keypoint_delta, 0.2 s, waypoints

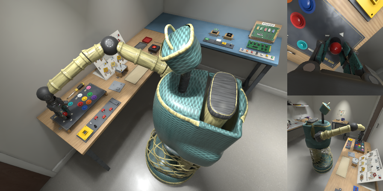R -615 872 536, 1 100 0, -21 0 -98, 40. Base. Camera 980, -4 79 61, 100 5 0

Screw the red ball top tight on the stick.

R501500500473501498526500498 B500500500
